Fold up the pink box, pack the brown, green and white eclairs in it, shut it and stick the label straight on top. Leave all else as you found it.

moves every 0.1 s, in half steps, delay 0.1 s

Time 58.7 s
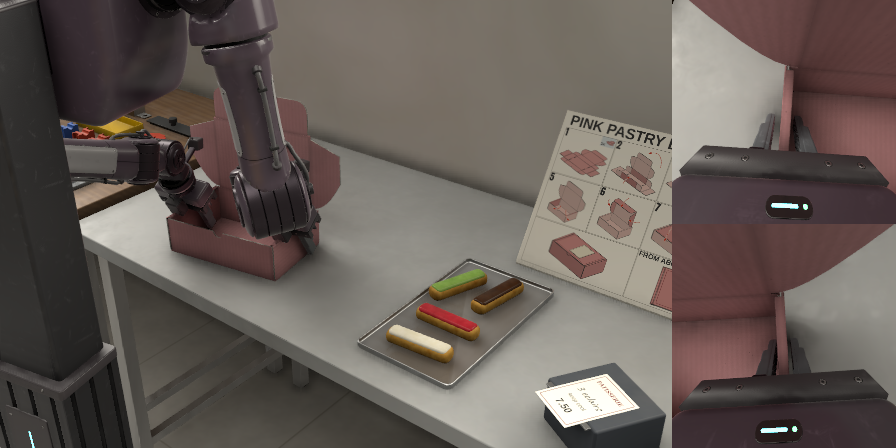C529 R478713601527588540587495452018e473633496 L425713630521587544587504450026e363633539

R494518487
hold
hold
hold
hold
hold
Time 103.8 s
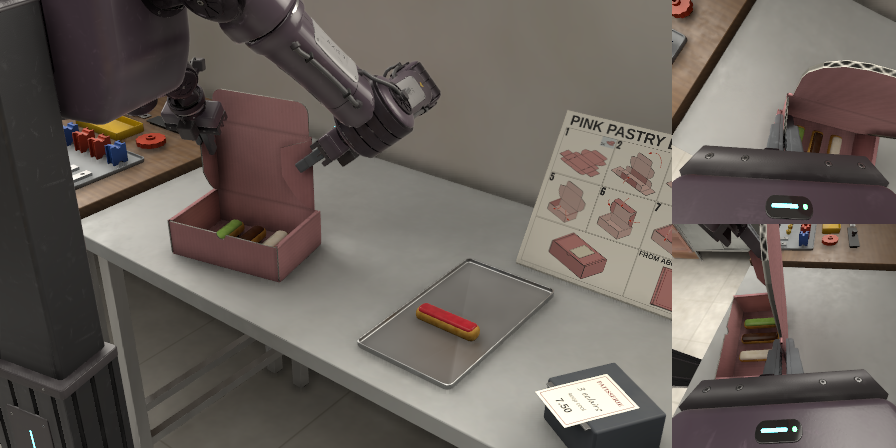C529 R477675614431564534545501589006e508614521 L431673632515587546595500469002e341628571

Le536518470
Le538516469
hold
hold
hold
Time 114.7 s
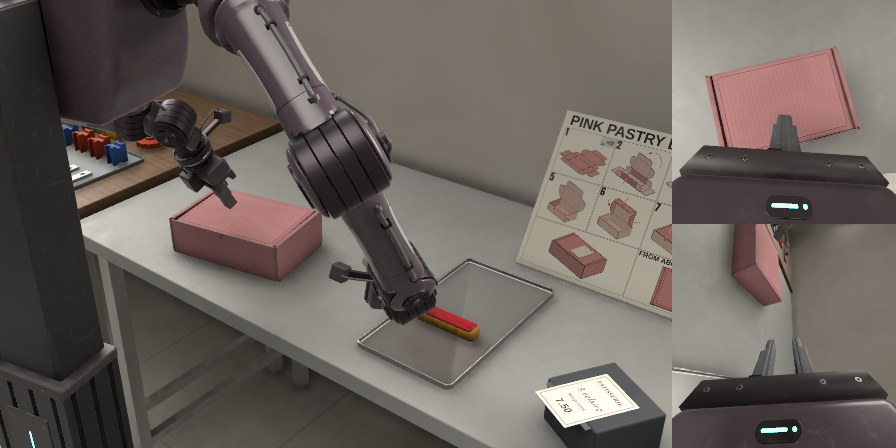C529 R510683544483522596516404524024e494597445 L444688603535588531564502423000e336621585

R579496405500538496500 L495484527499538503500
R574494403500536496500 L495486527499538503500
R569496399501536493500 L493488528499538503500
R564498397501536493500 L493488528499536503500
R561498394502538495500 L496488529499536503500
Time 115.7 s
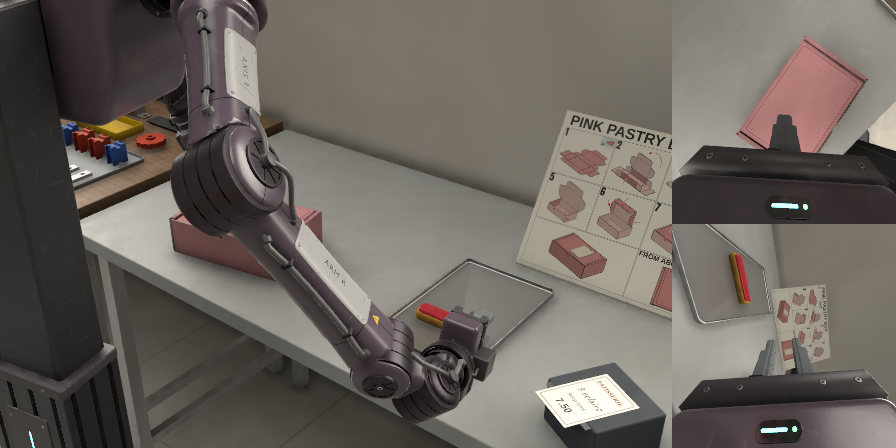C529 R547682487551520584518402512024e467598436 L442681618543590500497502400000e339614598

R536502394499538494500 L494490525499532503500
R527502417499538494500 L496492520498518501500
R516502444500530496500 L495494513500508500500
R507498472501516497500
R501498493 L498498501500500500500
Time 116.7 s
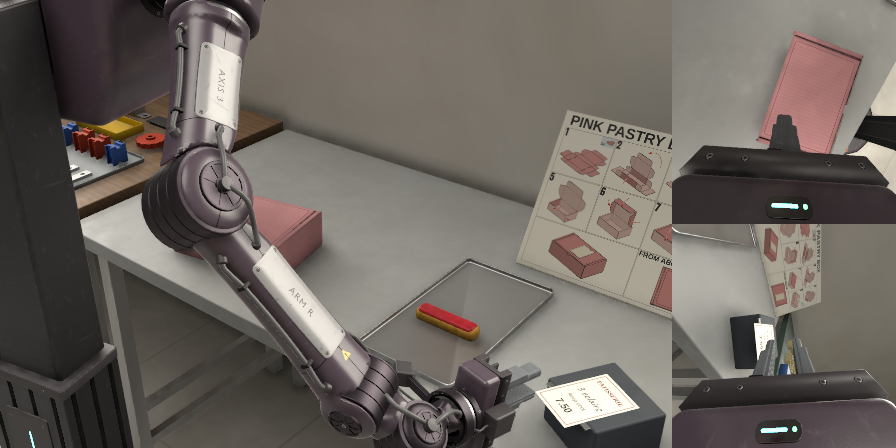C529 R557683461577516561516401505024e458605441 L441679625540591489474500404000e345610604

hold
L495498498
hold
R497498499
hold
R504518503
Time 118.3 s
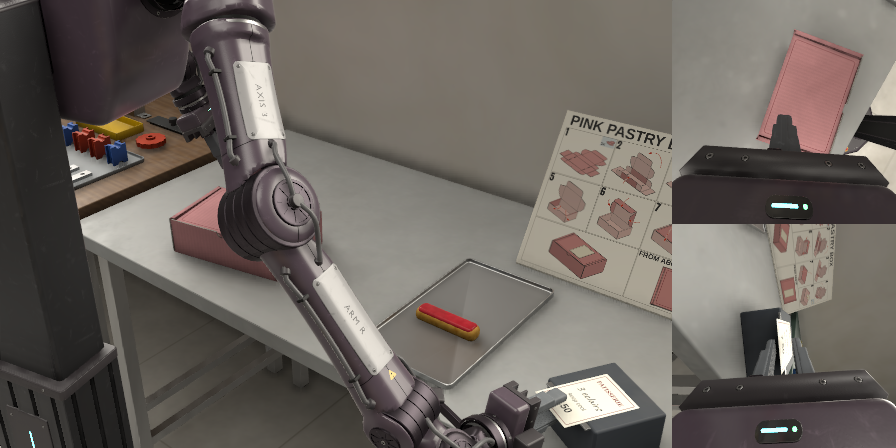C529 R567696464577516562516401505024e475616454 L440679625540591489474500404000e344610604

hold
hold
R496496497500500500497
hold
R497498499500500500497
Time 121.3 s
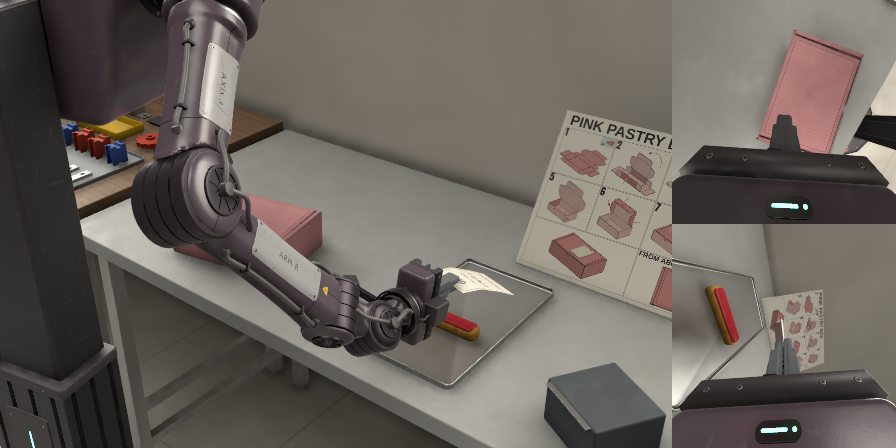C529 R535680523559516579514401509000e456605441 L440679625540591489474500404000e345610604

R423500585502484499500
R419500582502486499500
R418500579500486500500
R415500578500484500500
R415500578500484500500
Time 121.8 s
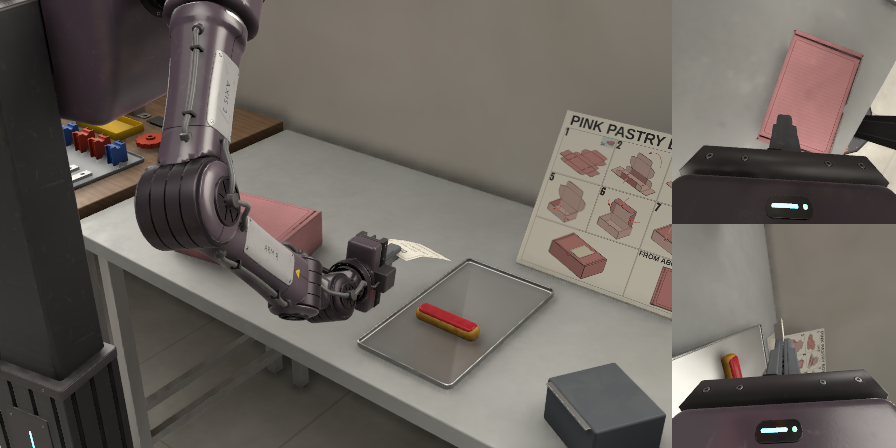C529 R516681544549516586513401511000e455608444 L440679625540591489474500404000e345610604

R414500576501484502500
R412502572501484502500e491522524
R409502569500484500500
R408502568500484500500
R408502568500484500500
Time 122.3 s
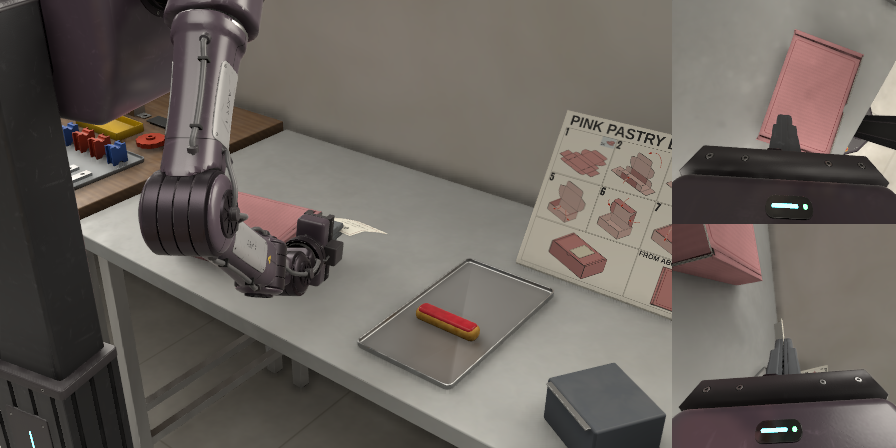C529 R489681568534516593511401512000e454615451 L440679625540591489474500404000e344610604

R407502566500484500500
R407502566500486500500
R406502564500486500500
R406502564500484500500
R406502564500488500500
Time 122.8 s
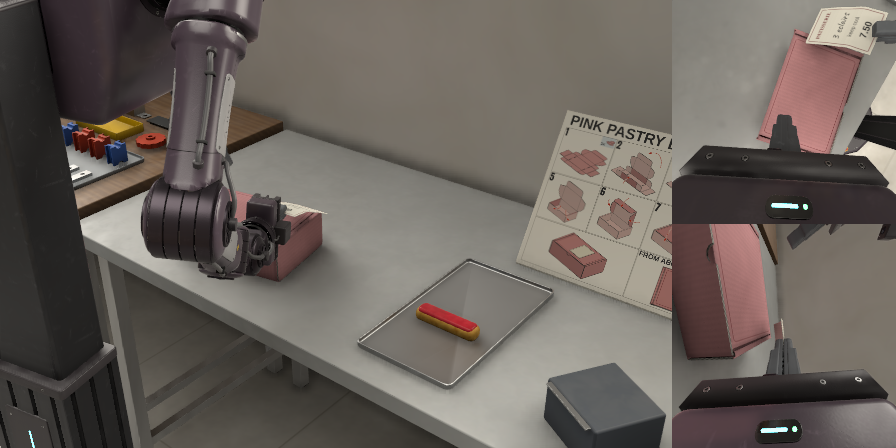C529 R466682585522515596510401514000e452621459 L440679625540591489474500404000e344610604

R410502562500492500500
R426500550e464516546
R448500535
R475500516
R495498503
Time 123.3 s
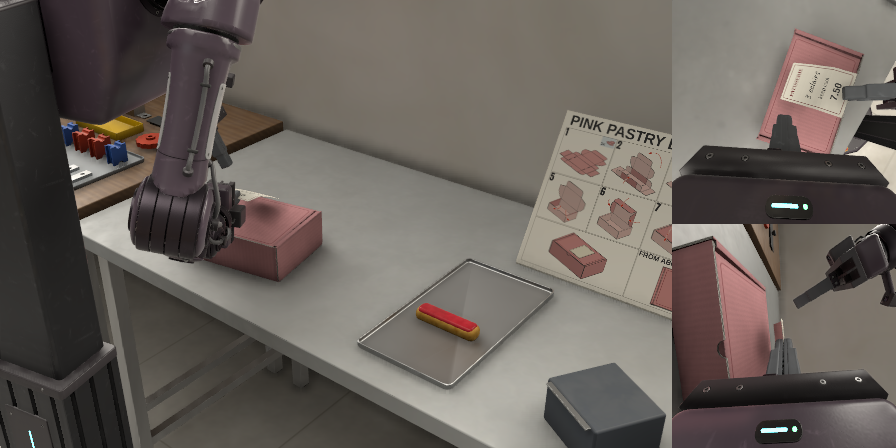C529 R445683601516515597508401514000e444626471 L440679625540591489474500404000e344610604

hold
hold
hold
hold
R501500497
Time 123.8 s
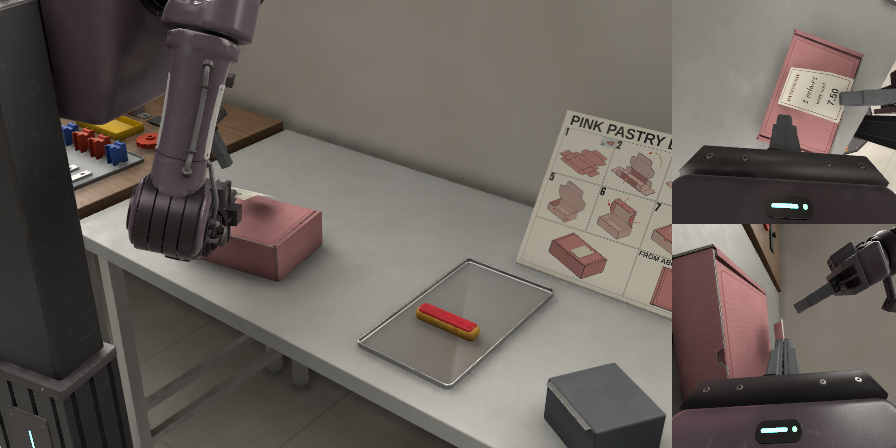C529 R444683601516516598509401514000e444626472 L440679625540591489474500404000e344610604

R504500494
hold
hold
hold
R501522493500496500500 L516506488
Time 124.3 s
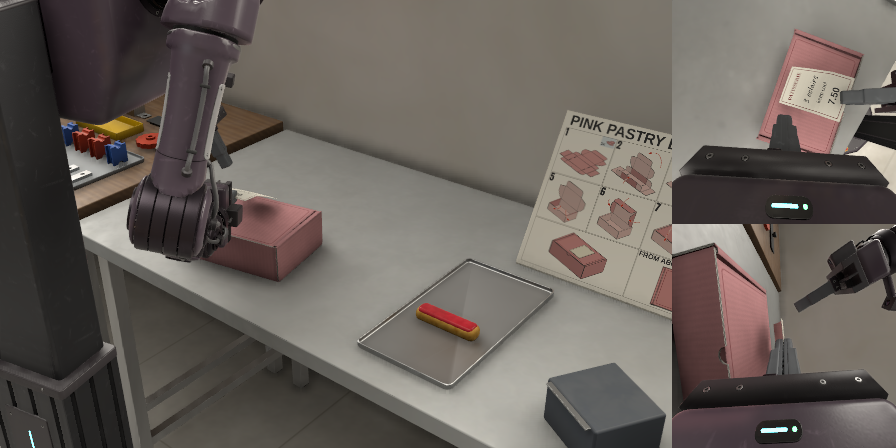C529 R445683601516516598509401514000e444626472 L440679625540591489474500404000e344610604

R499544489500494500500 L534514478
R501542488500496500500 L550522470
R500530491 L557528466
R498524492 L553538466
R496520491 L544544472
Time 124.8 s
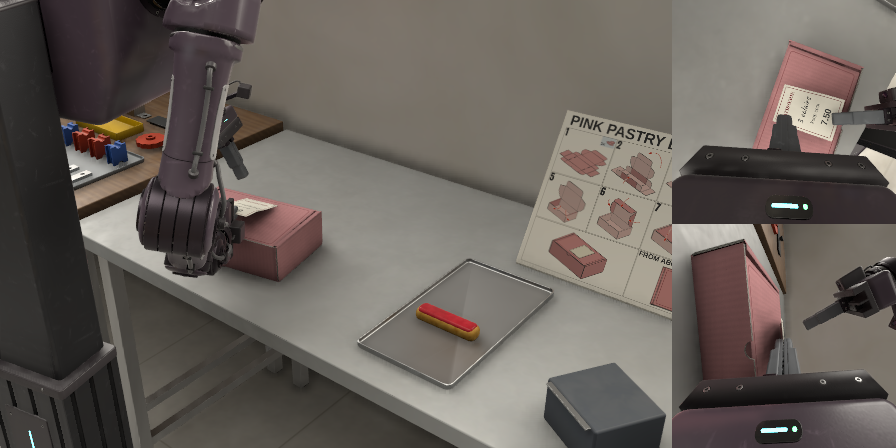C529 R444691599513516598508401515000e446627475 L450684619540591489474500404000e352613603

R497510493 L525544482
L509538491
L501532497500498500500
R499498498500500500512 L499526498
L499514498
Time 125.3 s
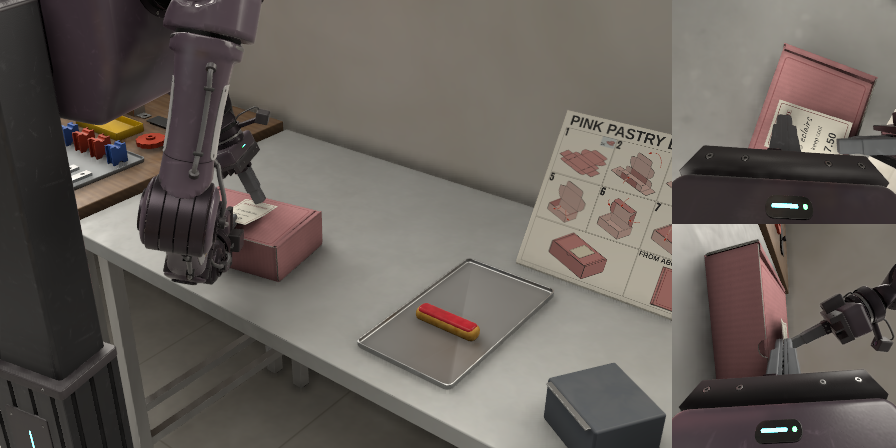C529 R444694598513516598508401515000e446628476 L456696616540591489474500403000e359617600

R499498498
R498494496
R498490496
R497494493
R495496489
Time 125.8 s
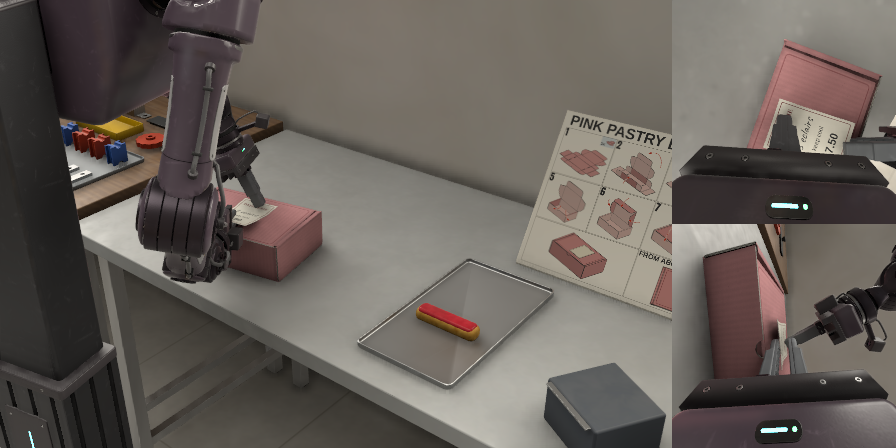C529 R444693598513516598508401515013e446627475 L456696616540591489474500403000e359617600

R490496478
R487496473
R491496480
hold
hold
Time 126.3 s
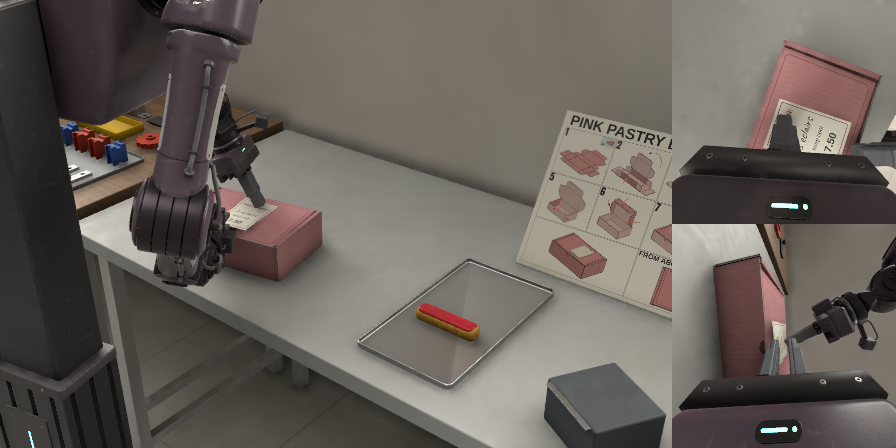C529 R441692593513516598508401515013e445626471 L456696616540591489474500403000e359617600

hold
hold
R514492482 L496494491
R529482464 L491484480
R548474451496500502500 L482486462
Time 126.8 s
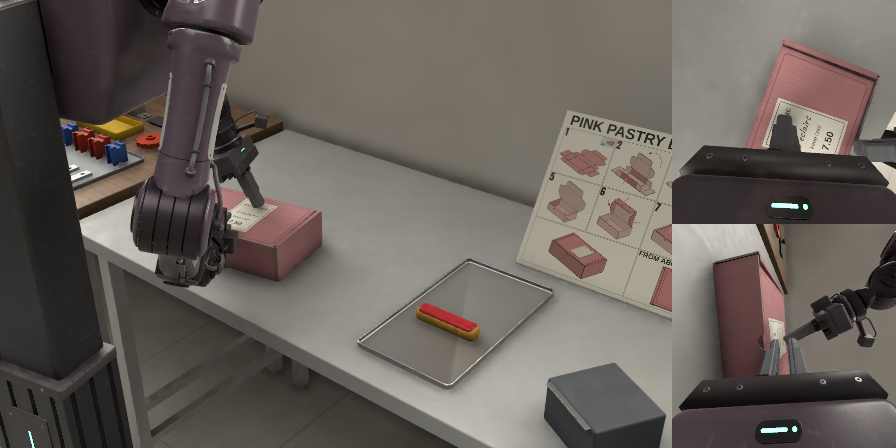C529 R443691591513516598508401515013e446625470 L455696615540591489474500403000e358617600

R561470447492500506540 L473496448
R571470449490502507540e530466442 L479510461
R574472454487502506540e529466449 L494516487
R576474460487502506540e535466453 L501514502
R576472460488500508528e539466455 L501504502
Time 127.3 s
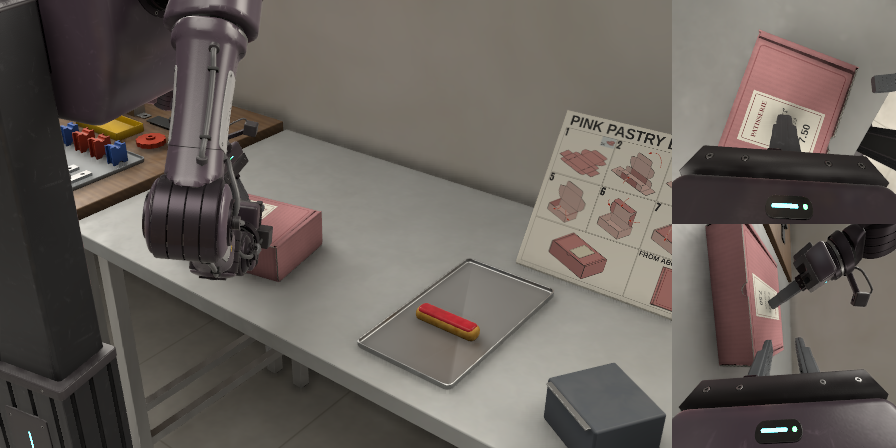C529 R461683578513526596513404524040e454617454 L451697607540591489474500403000e352618597

R575472458488500508500 L497492495
R573472459489502505500 L491482485
R557478466489502505500 L478484464
R539484475489502505500 L472498449
R520490486493502503500 L478510464
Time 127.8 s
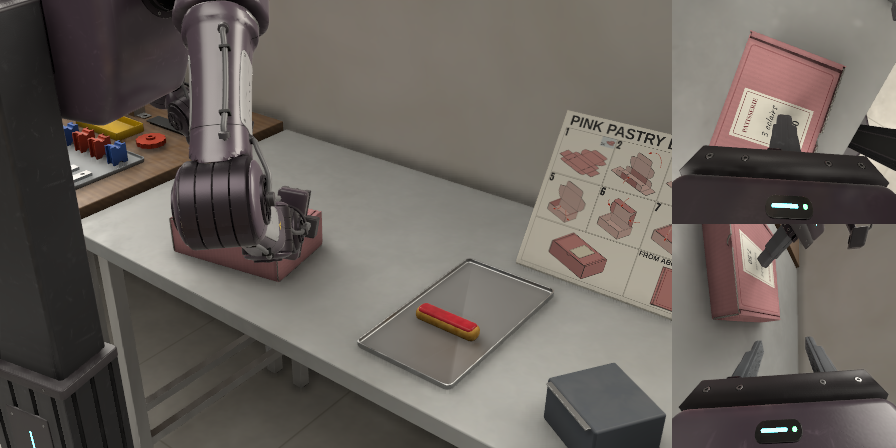C529 R479677568511537592520408535061e464607443 L449694602540591489474500403000e348619596

L492518488
hold
L500500500
L498482501
L492460502502500499540
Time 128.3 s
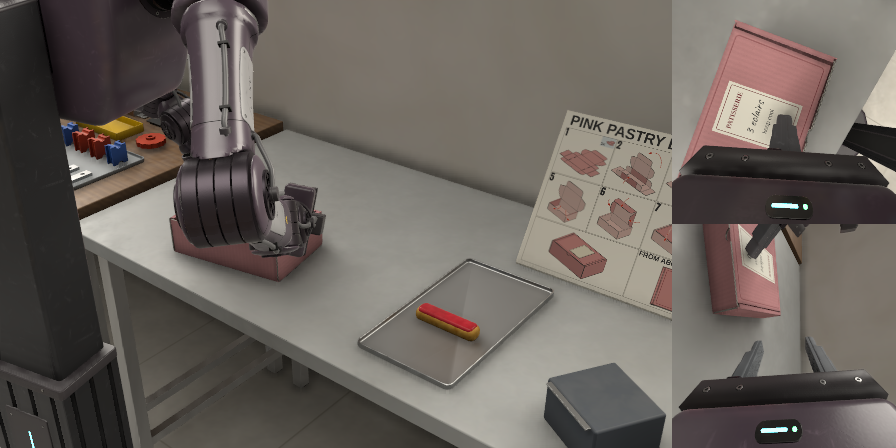C529 R481676567511539591521409537061e466605442 L447697599540591489474500403000e346619594

L476440505502500499540
L462434509500500500540
L449438513500500500540e458468518
L441444517500500500540
L440446517500500500540
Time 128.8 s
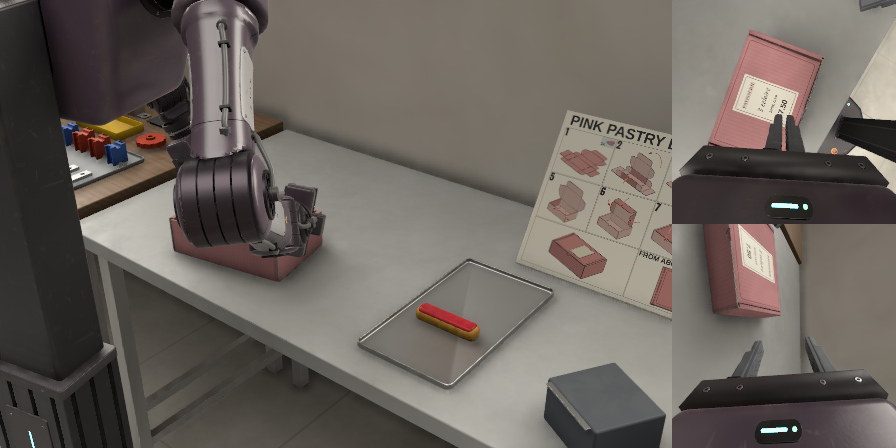C529 R481676567511539591521409537061e466605442 L438681602540591490475501403012e337614597

L441450515498502501540
L451460512
L464472508
L481486502500500500500
L496494500
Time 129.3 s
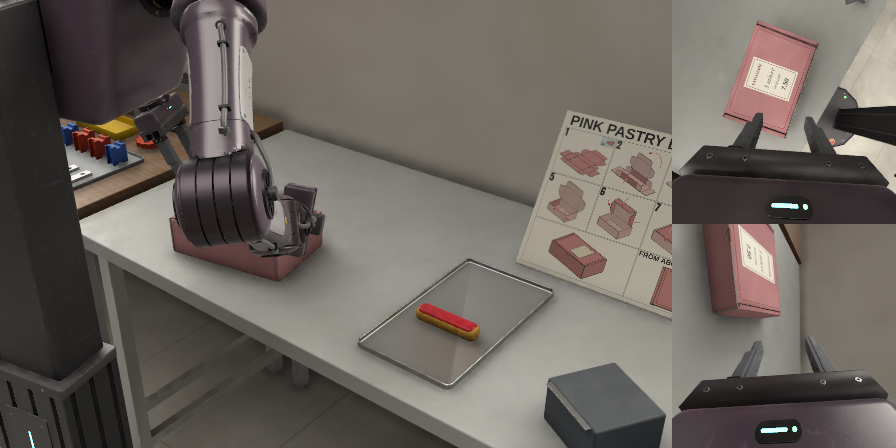C529 R481676567511539591521409537061e466605442 L425670606540591490474500403059e325605598

hold
hold
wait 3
L501500497
hold
hold
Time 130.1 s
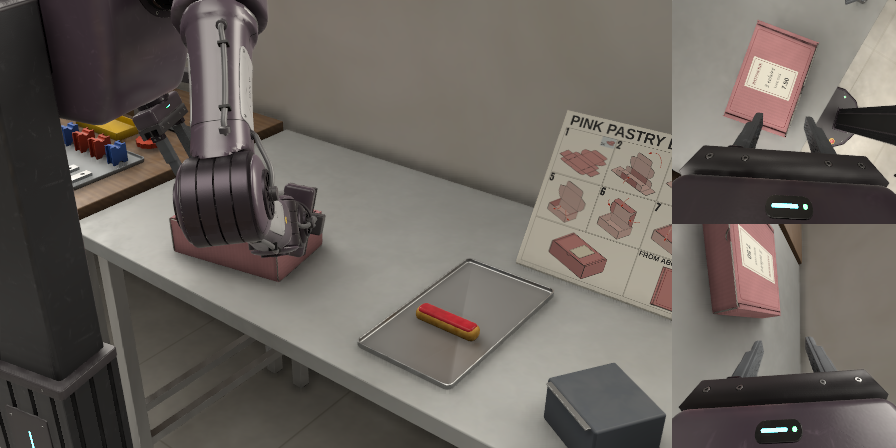C529 R481676567511539591521409537061e466605442 L425670606540591489474500403059e325605598

hold
hold
hold
hold
hold
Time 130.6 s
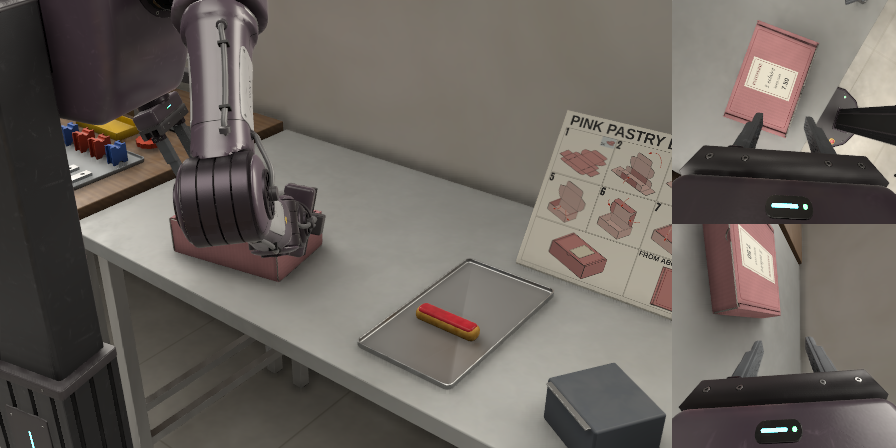C529 R481676567511539591521409537061e466605442 L425670606540591489474500403059e325605599

hold
hold
hold
hold
hold
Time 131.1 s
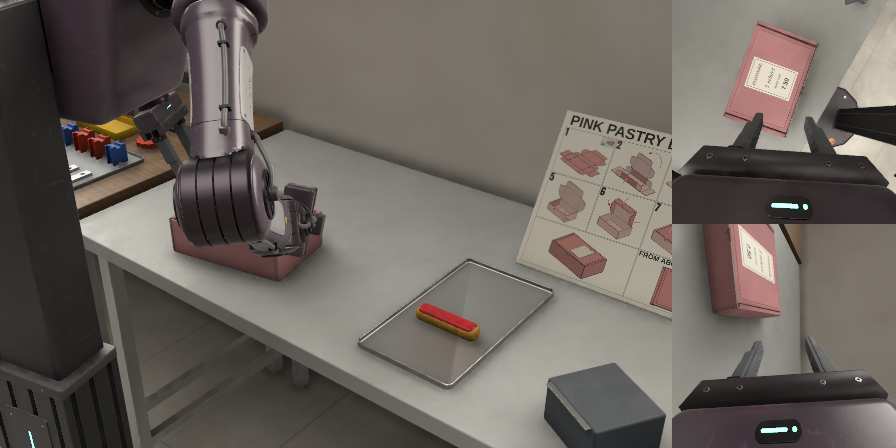C529 R481676567511539591521409537061e466605442 L425670606540591489474500403059e325605599

done
